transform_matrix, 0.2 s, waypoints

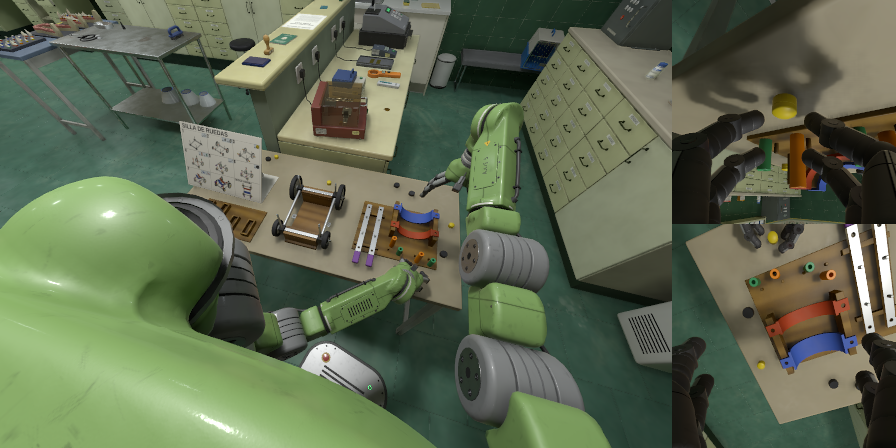R 656 -35 270, 0 0 -100, 8 100 0, 126, tips 18 -74 147, 18 74 147, -18 74 147, -18 -74 147. L 504 -45 32, 62 -18 -76, 27 96 0, 33, tips 18 24 146, 18 -25 147, -18 -24 147, -18 25 147. Base. Head 30 55. Camera 95 37 798, 49 29 -82, 50 -86 0
right matrix: -0.997 0.083 -0.001 0.656 0.083 0.997 -0.002 -0.035 0.001 -0.002 -1.000 0.270; gripper: 0.126; thumb: 0.018 -0.074 0.147; index: 0.018 0.074 0.147; middle: -0.018 0.074 0.147; ring: -0.018 -0.074 0.147
left matrix: -0.736 0.269 0.621 0.504 0.204 0.963 -0.175 -0.045 -0.645 -0.002 -0.764 0.032; gripper: 0.033; thumb: 0.018 0.024 0.146; index: 0.018 -0.025 0.147; middle: -0.018 -0.024 0.147; ring: -0.018 0.025 0.147
base: 0.000 0.000 0.000
head: 0.528 0.968

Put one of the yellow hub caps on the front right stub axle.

right matrix: -0.997 0.078 -0.004 0.657 0.078 0.997 -0.003 -0.035 0.004 -0.003 -1.000 0.270
left matrix: -0.743 0.269 0.613 0.508 0.206 0.963 -0.173 -0.046 -0.637 -0.002 -0.771 0.019; gripper: 0.021; thumb: 0.018 0.017 0.146; index: 0.018 -0.016 0.147; middle: -0.018 -0.016 0.147; ring: -0.018 0.017 0.147
base: 0.000 0.000 -0.001
